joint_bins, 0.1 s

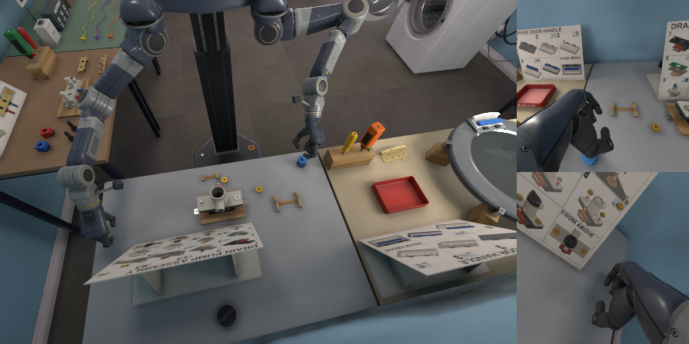R joints 57 61 -70 55 61 -51 -8, 623 -443 45, 0 0 -100, 100 -1 0, 19, tips 16 23 106, 17 70 107, 6 43 74, -10 40 66, -21 39 59. L joints 78 95 -113 115 45 -29 98, 487 255 152, 20 -47 -86, -93 -37 -1, 16, tips 17 -26 107, 17 -69 108, 6 -44 74, -10 -40 66, -22 -39 59. Torso joints 582. Base. Camera 939 -21 863, -49 13 -86, 21 98 3

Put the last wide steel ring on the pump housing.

128 128 128 127 128 129 127 50 128 128 128 128 128 128 128 128 128 128 128 128 128 128 128 128 128 128 128 128 128 128 41 128 128 128 128 128 128 128 128 128 128 128 128 128 128 128 128 128 128 128
